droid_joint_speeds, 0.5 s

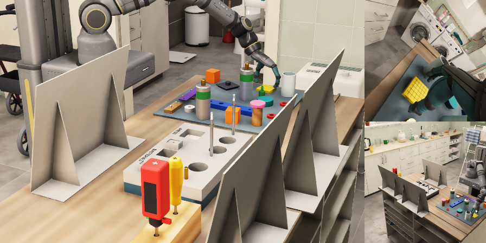R joints -40 64 6 64 -56 41 91, 543 345 38, 0 0 -100, 98 -18 0, 67, tips 13 -1 104, 18 79 105, 3 79 105. Torso joints 583. Base. Camera 1144 -1468 689, -43 82 -39, 89 46 -1

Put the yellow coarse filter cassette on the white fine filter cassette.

[0.00, 0.06, -0.02, -0.02, -0.02, -0.07, 0.03, 0.21, 0.000, 0.006, 0.000, 0.000, -0.006, 0.000, 0.000, -0.006, 0.000, 0.000, 0.000, 0.000, 0.000]
